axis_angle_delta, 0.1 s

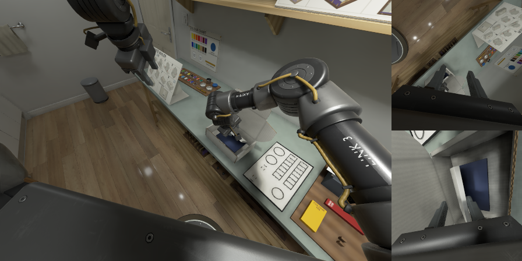R 612 -84 101, 43 -37 -82, -62 54 -57, 45. L 493 245 438, 46 0 -89, 89 0 46, 50. Base. Head 13 50. Camera 125 17 647, 62 14 -77, 22 -98 0

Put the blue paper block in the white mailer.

right position: 0.1 -0.1 -1.6; rotation: 0.62 0.78 0.00 3.2; gripper: 6.5
left position: 0.0 0.0 0.0
base: 0.0 0.0 0.0
head: -0.1 0.0
